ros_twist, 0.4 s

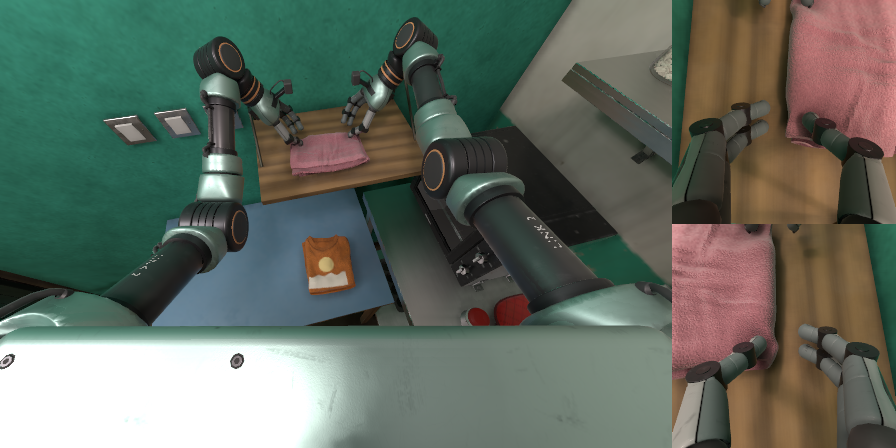R 693 -41 455, -2 55 -84, 98 19 11, 33, tips 0 -27 146, 12 23 146, -12 23 146. L 658 108 455, 19 -50 -85, -98 -19 -10, 34, tips 0 28 146, 12 -22 146, -12 -24 147. Base. Head 0 60. Camera 123 0 885, 50 0 -87, 0 -100 0

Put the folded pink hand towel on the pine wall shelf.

right_twist: {linear: {x: -0.007, y: -0.002, z: 0.057}, angular: {x: 0.05, y: -0.14, z: 0.00}}
right_gripper: {position: 0.031}
right_thumb: {thumb_x: 0.000, thumb_y: 0.009, thumb_z: -0.001}
right_index: {index_x: 0.000, index_y: 0.000, index_z: 0.000}
right_middle: {middle_x: 0.000, middle_y: 0.000, middle_z: 0.000}
left_twist: {linear: {x: -0.006, y: -0.001, z: 0.057}, angular: {x: 0.00, y: -0.17, z: 0.00}}
left_gripper: {position: 0.031}
left_thumb: {thumb_x: 0.000, thumb_y: -0.013, thumb_z: -0.003}
left_index: {index_x: 0.000, index_y: 0.000, index_z: 0.000}
left_middle: {middle_x: 0.000, middle_y: 0.000, middle_z: 0.000}
cmd_vel: {linear: {x: 0.000, y: 0.000}, angular: {z: 0.000}}
head: {pan: 0.00, tilt: 0.00}
